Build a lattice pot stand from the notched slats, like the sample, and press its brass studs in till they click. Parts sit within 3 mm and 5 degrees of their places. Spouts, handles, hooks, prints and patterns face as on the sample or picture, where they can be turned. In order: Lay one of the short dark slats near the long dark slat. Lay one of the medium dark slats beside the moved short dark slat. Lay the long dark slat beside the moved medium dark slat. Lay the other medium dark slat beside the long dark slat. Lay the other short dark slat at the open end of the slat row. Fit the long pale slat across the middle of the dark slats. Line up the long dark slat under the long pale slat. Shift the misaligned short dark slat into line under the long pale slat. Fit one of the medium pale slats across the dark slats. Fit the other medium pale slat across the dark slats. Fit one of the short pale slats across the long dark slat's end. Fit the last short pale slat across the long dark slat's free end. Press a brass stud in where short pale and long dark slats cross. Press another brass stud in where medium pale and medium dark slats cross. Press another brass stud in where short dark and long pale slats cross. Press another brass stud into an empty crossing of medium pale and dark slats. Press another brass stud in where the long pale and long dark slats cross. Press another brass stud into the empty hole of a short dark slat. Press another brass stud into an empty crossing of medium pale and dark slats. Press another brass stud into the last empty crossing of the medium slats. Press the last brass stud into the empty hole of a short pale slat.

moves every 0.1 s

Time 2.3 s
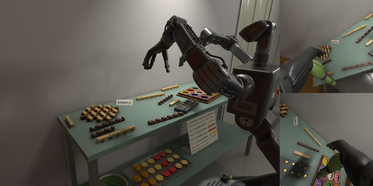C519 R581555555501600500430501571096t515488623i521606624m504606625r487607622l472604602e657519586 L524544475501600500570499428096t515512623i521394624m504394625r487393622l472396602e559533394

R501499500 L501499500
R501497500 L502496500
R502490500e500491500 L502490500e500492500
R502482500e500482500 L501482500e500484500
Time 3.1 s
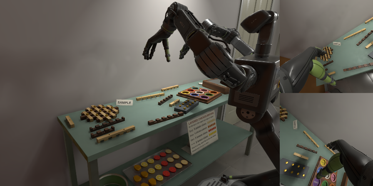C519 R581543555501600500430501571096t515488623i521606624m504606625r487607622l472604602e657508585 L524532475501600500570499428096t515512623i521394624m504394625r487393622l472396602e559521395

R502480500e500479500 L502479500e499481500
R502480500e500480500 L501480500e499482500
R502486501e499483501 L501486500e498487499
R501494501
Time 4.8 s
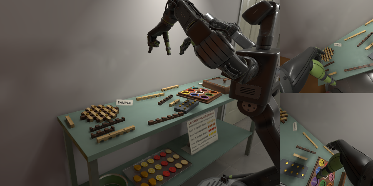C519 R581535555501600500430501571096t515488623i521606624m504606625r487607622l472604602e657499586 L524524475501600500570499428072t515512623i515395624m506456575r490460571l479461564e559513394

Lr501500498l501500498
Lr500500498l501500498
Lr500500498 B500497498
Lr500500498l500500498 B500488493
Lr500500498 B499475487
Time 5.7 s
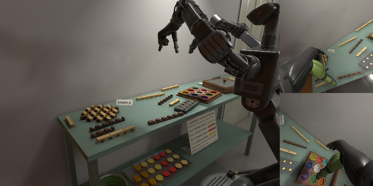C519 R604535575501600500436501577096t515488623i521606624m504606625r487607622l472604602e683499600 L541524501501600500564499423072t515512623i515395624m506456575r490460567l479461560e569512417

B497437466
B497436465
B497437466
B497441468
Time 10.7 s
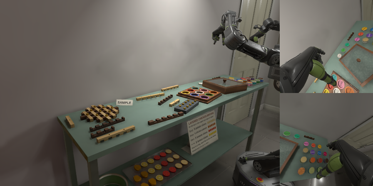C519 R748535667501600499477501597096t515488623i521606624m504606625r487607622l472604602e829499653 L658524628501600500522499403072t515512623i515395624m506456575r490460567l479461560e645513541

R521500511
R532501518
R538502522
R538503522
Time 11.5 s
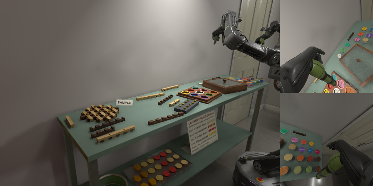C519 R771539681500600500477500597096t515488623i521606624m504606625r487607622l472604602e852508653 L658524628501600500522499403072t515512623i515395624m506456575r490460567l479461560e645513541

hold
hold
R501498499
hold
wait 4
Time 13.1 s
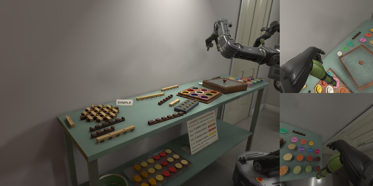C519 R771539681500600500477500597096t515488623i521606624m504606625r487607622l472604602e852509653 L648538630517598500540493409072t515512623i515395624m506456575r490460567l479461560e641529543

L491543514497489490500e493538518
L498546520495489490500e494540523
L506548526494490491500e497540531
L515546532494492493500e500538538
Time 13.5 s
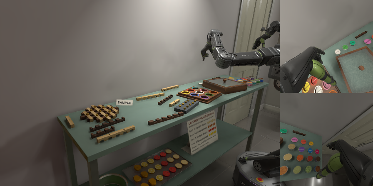C519 R771539681500600500477500597096t515488623i521606624m504606625r487607622l472604602e853508653 L646558639533594498552480417072t515512623i515395624m506456575r490460567l479461560e638546553

L524545536494494495500e503534541
L533539540494496497500e507530547
L540533541495498500500e511523552
L546527542496499503500e514517552
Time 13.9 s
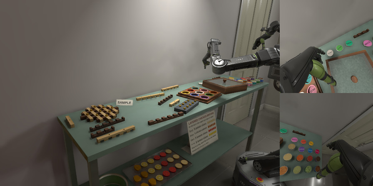C519 R771539681500600500477500597096t515488623i521606624m504606625r487607622l472604602e853509653 L660576656538592491556470423072t515512623i515395624m506456575r490460567l479461560e641559574

L550520540497500506500e517510553
L552512538499501508500e520504552
L551506534500501510500e522499550
L549502530502501511500e523494546
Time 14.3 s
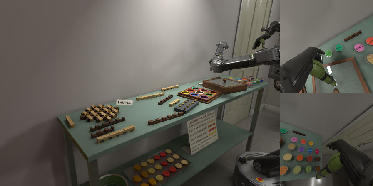C519 R771539682500600500477500597096t515488623i521606624m504606625r487607622l472604602e852509653 L679583671529595488558473423072t515512623i515395624m506456575r490460567l479461560e650561597

L546498526504501512500e523490541
L542494522505502512500e523489536
L536493518505502510500e522490530
L530493514505501509500e519489524
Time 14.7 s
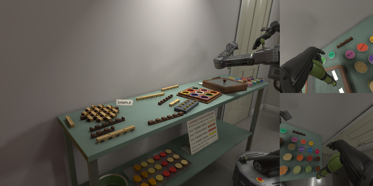C519 R771539681500600500477500597096t515488623i521606624m504606625r487607622l472604602e852509653 L698582682512599493560487421072t515512623i515395624m506456575r490460567l479461560e660557613

L524493510505501508500e516489519
L517494506504501506500e511491513
L511495503503501504500
R500499499 L505497501
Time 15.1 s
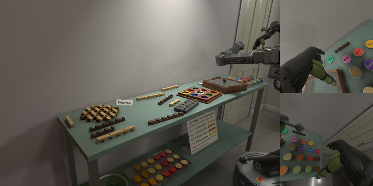C519 R772539682500600500477500597096t515488623i521606624m504606625r487607622l472604602e852509653 L707580687500600500559500419072t515512623i515395624m506456575r490460567l479461560e665553619

hold
hold
hold
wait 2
L501498498
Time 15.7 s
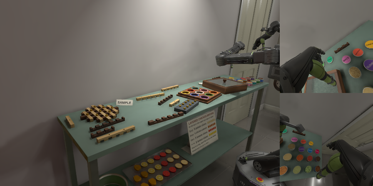C519 R772539682500600500477500597096t515488623i521606624m504606625r487607622l472604602e852509653 L707580687500600500559500419072t515512623i515395624m506456575r490460567l479461560e665553619

hold
hold
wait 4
L498499507t500491502i500515502
L496500516t500488502i500517502
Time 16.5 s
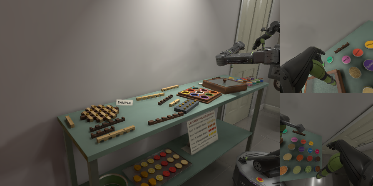C519 R772539682500600500477500597096t515488623i521606624m504606625r487607622l472604602e852509653 L707579689500600500559500419067t515510624i515399625m506456575r490460567l479461560e666553620

L494503525t500487501i500514501
L493505531t500490500i500511500
L492508533t500491500i500510500
L492511532t500491500i500510500
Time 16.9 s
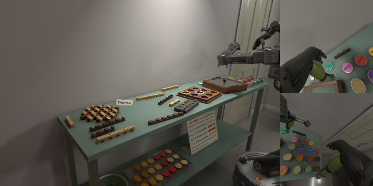C519 R772539682500600500477500597096t515488623i521606624m504606625r487607622l472604602e852509653 L704582702500600499559500419043t515495625i515418626m506456575r490460567l479461560e671552624

L492515530t500491500i500511500
L493518528t500492500i500507500
L494522525t500491500i500506500
L495526521t500491500i500504500e514505507
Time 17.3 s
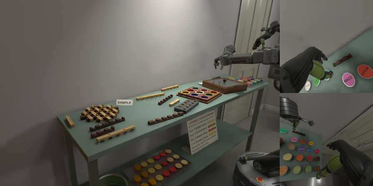C519 R772539682500600500477500597096t515488623i521606624m504606625r487607622l472604602e852509653 L701589713500600499559499419028t515485625i515427626m506456575r490460567l479461560e677554628

L496528516t500499499i500505499
L497527511t501488497i502515496m500500498r500499498l500499498
L498523505t500496499i500504499m500500499r500500499l500500499
L499516502t501489498i501508498m500500498r500500498l500500498
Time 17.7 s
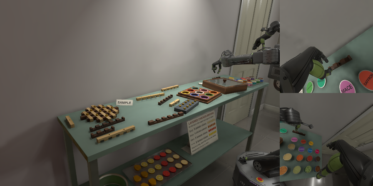C519 R772539682500600500477500597096t515488623i521606624m504606625r487607622l472604602e853509653 L700602720500600500559500419011t516474623i516439623m506456573r490460565l479461559e681558629

L499508500t499502501i498492502m500500501r500500501l500500501
hold
Li499493501
hold
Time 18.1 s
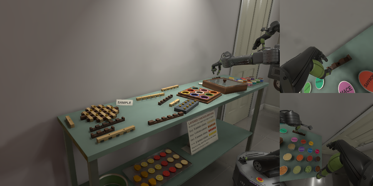C519 R772539682500600500477500597096t515488623i521606624m504606625r487607622l472604602e853509653 L700605720500600500559500419016t515475624i515432625m506456574r490460566l479461560e682559629

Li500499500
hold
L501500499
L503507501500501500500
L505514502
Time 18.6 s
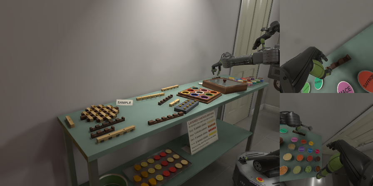C519 R772539682500600500477500597096t515488623i521606624m504606625r487607622l472604602e853509653 L700606721500600500558500419017t515476624i515431625m506456574r490460566l479461560e683559629

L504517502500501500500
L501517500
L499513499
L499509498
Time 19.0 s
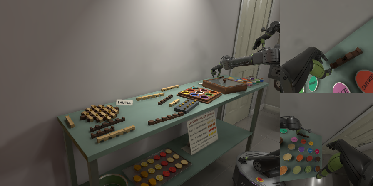C519 R772539682500600500477500597096t515488623i521606624m504606625r487607622l472604602e853509653 L701614721500600500558500418017t515476624i515431625m506456574r490460566l479461560e685563629

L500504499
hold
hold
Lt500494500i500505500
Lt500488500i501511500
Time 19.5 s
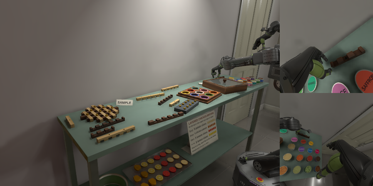C519 R772539682500600500477500597096t515488623i521606624m504606625r487607622l472604602e853509653 L701615722500600500558500418017t515476624i515431625m506456574r490460566l479461560e685563629

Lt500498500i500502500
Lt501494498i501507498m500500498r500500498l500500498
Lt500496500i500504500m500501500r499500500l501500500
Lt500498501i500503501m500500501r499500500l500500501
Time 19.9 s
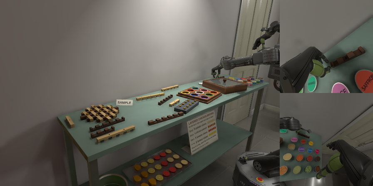C519 R772539682500600500477500597096t515488623i521606624m504606625r487607622l472604602e853509653 L701615722500600500558500418004t515467623i516440624m506456573r490460565l479461559e685563629

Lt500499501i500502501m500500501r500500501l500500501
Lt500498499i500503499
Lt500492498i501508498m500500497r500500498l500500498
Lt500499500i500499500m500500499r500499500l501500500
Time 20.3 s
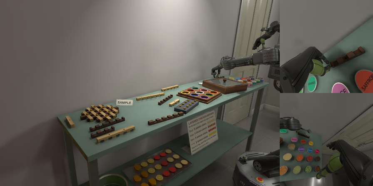C519 R772539682500600500477500597096t515488623i521606624m504606625r487607622l472604602e853509653 L701615722500600500558500418000t515463624i516445625m506456574r490460566l478461559e685563629

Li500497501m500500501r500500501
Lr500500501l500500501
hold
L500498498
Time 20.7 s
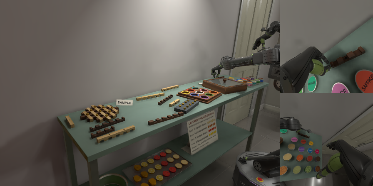C519 R772539682500600500477500597096t515488623i521606624m504606625r487607622l472604602e853509653 L701615722500600500558500418000t515464624i516443626m506456574r490460566l478461560e685563629

L500492498
L500486499t500506500i499494500
L500481499t500512500i499488500
L502480499i499490500
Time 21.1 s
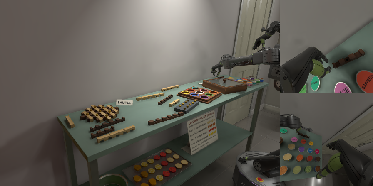C519 R772539682500600500477500597096t515488623i521606624m504606625r487607622l472604602e853509653 L701610721500600500558500418008t515469624i516437626m506456574r490460566l478461560e684561630

L514482505500503500500
L526486510500506500500e519489512
L528492511500505500500e522490511
L522496508500504500500
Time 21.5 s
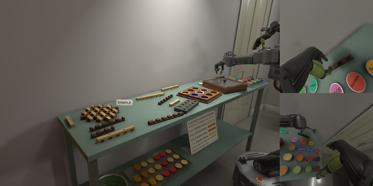C519 R772539682500600500477500597096t515488623i521606624m504606625r487607622l472604602e852509653 L711605726500600500552500415017t515476624i515431626m506456574r490460566l478461560e690557633

L512498504
L503499501
L500499499
hold
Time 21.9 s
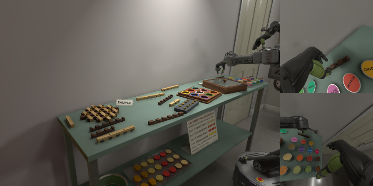C519 R772539682500600500477500597096t515488623i521606624m504606625r487607622l472604602e853509653 L713605727500600500551500414017t515476624i515431626m506456574r490460566l478461560e693557634

hold
hold
L499507499500501500500
L499516499
L499519499
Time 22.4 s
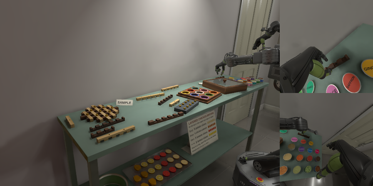C519 R772539682500600500477500597096t515488623i521606624m504606625r487607622l472604602e853509653 L713608727500600500550500414017t515476624i515431626m506456574r490460566l478461560e693559634

L499518499
L500514499
L500509499
L500503499
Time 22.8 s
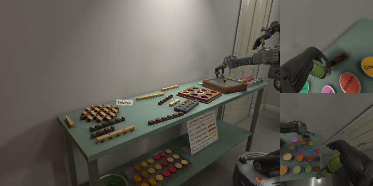C519 R772539682500600500477500597096t515488623i521606624m504606625r487607622l472604602e853509653 L713615727500600500550500414017t515476624i515431626m506456574r490460566l478461560e695562634

hold
hold
Lt500494500i500506500
Lt500497500i500504500
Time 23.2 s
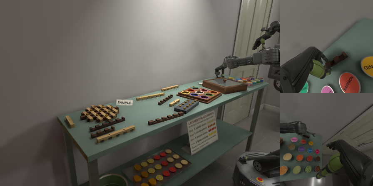C519 R772539682500600500477500597096t515488623i521606624m504606625r487607622l472604602e853509653 L713615727500600500550500414013t515473624i515434626m506456574r490460566l478461560e695562634

Lt500494499i500507498m500500498r500500498l501500499
Lt500496500i500506500m500500499r500500499l501500500
Li500504500m500500501r500500501
Lt500501500i500499500m500500501r500500501
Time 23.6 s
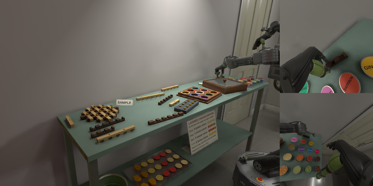C519 R772539682500600500477500597096t515488623i521606624m504606625r487607622l472604602e853509653 L713615727500600500550500414007t515470624i515439626m506457574r490460566l479461559e695562634

Lt500497499i500503498m500500499r500500499l500500499
Lt500493498i501506498m500500497r500500497l500500497
Lm500500497
Lt501493498i501506498m500500497r500500497l501500497
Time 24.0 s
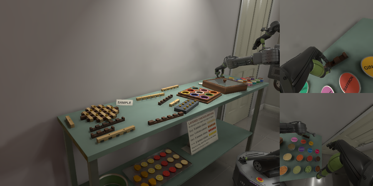C519 R772539682500600500477500597096t515488623i521606624m504606625r487607622l472604602e853509653 L713615727500600500550500414006t515469624i516439625m506456572r490460564l479461557e695562634

Lt501493498i501507498m500500497r500500497
Lm500500497r500500497l501499498
Lm500500497r500500497l500500498
hold
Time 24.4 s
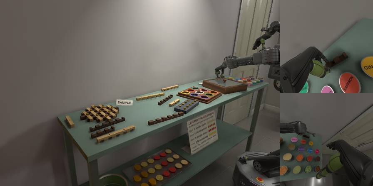C519 R772539682500600500477500597096t515488623i521606624m504606625r487607622l472604602e853509653 L713615727500600500550500414006t515469624i516440625m507456568r490460560l479460554e695562634

L500495498m500500497r500499497l500500498
L500490498
L499483499m500500497l500499498
L500477499
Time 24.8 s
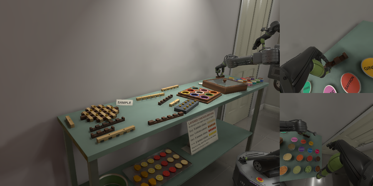C519 R772539682500600500477500597096t515488623i521606624m504606625r487607622l472604602e853509653 L713610727500600500550500414006t515469624i516440625m507456564r490459557l479460552e694560634

L500471496m500499498r500499499l500499499
L501467493
L503464486e486485498
L505464479r499499499l500499499
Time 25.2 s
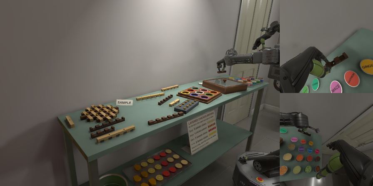C519 R772540682500600500477500597096t515488623i521606624m504606625r487607622l472604602e853509653 L714596723500600500550500414006t515469624i516440625m507455563r490458557l478459551e690555634

L505470473
L506478470
L506487473
L505494478
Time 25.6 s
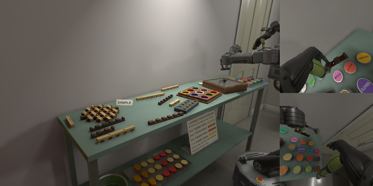C519 R772539682500600500477500597096t515488623i521606624m504606625r487607622l472604602e853509653 L716588712500600500550500414006t515469624i516440625m507455563r490458556l478458550e682553630

L503498487
hold
hold
hold
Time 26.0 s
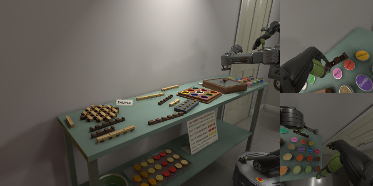C519 R772539682500600500477500597096t515488623i521606624m504606625r487607622l472604602e852509653 L717588710500600500551500414006t515469624i516440625m507455563r490458556l478458550e680554630

hold
B499503501
B497509503
B495516506
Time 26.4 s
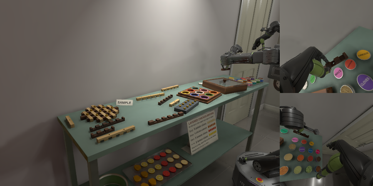C519 R770540681500600500476500597096t515488623i521606624m504606625r487607622l472604602e851509652 L715588709500600499551500414006t515469624i516440625m507455563r490458556l478458550e679554628

B494523509
B492529511
B490534513
B488539515
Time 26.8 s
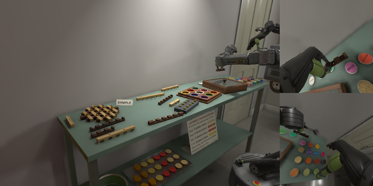C519 R755539675500600500473500596096t515488623i521606624m504606625r487607622l472604602e836508649 L699588701500600500554500416006t515469624i516440625m507455563r490458556l478458550e665554619

B487544517
B485549519
B483554521
B482558522
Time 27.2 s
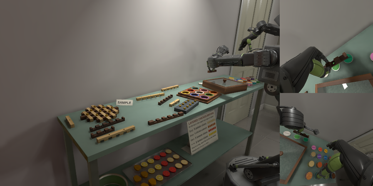C519 R726540660500600500467500594096t515488623i521606624m504606625r487607622l472604602e813509641 L669588682500600499559500419006t515469624i516440625m507455563r490458556l478458550e643554601

B482560523
B481563525
B480565526
B479567526
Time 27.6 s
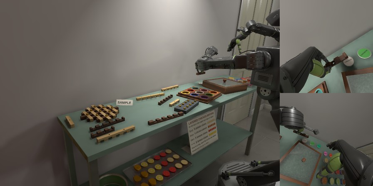C519 R694540641500600500460500592096t515488623i521606624m504606625r487607622l472604602e782509629 L634588659500600500565500424006t515469624i516440625m507455563r490458556l478458550e616554577

B479567526
B479568526
B479568526
B479567526
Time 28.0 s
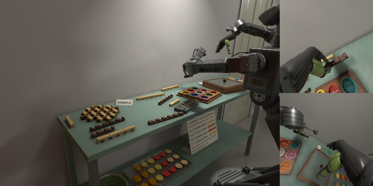C519 R661539618500600500453500588096t515488623i521606624m504606625r487607622l472604602e750509613 L600588631500600500571500429006t515469624i516440625m507455563r490458556l478458550e589554548

B480564525
B481562524
B482560523
B483557522
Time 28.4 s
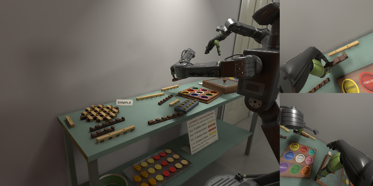C519 R636539598500600500447500585096t515488623i521606624m504606625r487607622l472604602e722509596 L575588607500600500575500434006t515469624i516440625m507455563r490458556l478458550e566554520

B484553520
B485548518
B487543517
B488538515
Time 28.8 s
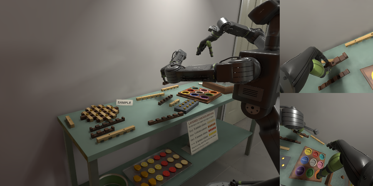C519 R612539576500600500442500581096t515488623i521606624m504606625r487607622l472604602e701509582 L551588581500600500579500439006t515469624i516440625m507455563r490458556l478458550e549554496

B490532512
B492526510
B494521508
B496515506
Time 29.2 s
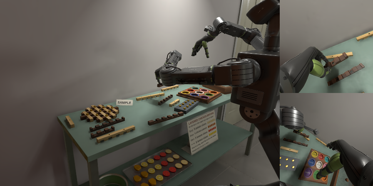C519 R602539566500600500440500580096t515488623i521606624m504606625r487607622l472604602e689509573 L541588569500600500581500441006t515469624i516440625m507455563r490458556l478458550e541554483

B498508503
hold
hold
hold
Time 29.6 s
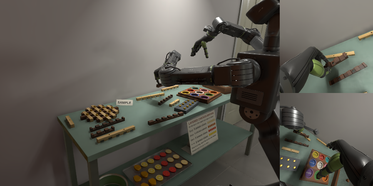C519 R602540565500600500439500580096t515488623i521606624m504606625r487607622l472604602e687509572 L540588568500600500581500442006t515469624i516440625m507455563r490458556l478458550e539554480

hold
hold
hold
hold
